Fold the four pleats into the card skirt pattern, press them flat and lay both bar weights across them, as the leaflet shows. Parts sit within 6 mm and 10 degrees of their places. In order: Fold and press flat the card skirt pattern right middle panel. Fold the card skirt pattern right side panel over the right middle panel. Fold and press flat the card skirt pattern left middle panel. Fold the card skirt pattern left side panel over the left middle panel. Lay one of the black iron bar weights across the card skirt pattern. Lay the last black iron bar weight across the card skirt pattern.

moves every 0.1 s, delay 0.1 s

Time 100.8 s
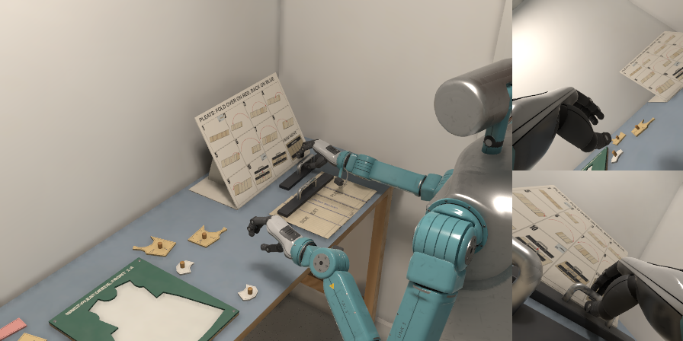C531 R538757683437564544455424547016t516530624i521562625m504560626e638740611 L501732546445567551549574454027t515474624i521432625m504433625e565748449

Rt500504500i500495500m500494499
Rt499504500i500495500m500494499
Rt499504500i500495500m500495500
Rt500499500i500494500m500496500
R500499500t500502500i500498500m500501500
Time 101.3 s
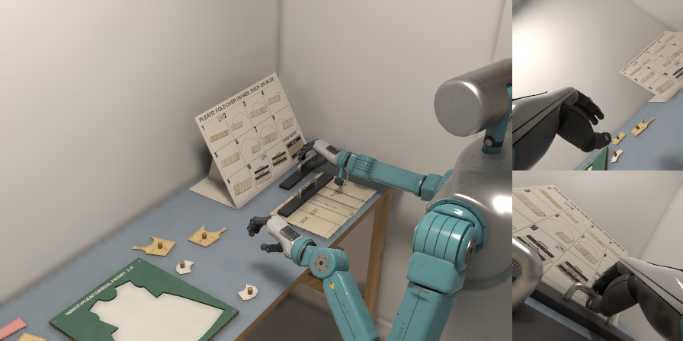C531 R538757683437564544455424547004t515534625i521554626m504551625e638740610 L501732546445567551549574454027t515474624i521432625m504433625e565748449

R500495500t501510497i500495498m500499499
R500489500t502523492i499489494m500495497
R500480500t504534484i499482490m501490494
R500469499t505535483i499485491
R503460497t505533483i499485491m500493496
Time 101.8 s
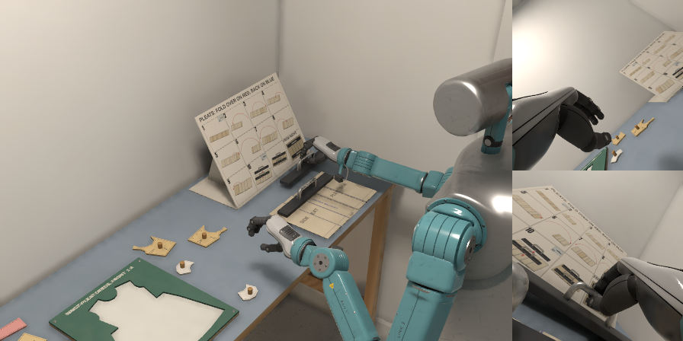C531 R538751683437564544455424547000t515539623i520547622m506547622e641738614 L501732546445567551549574454027t515474624i521432625m504433625e565748449

R507451495t505531484i499484491e524481528
R517455488t505530485e532484524
R530470477e541494511
R539487469t506530485i498484492m501493497e547502498
R542491468500499500500e548504492
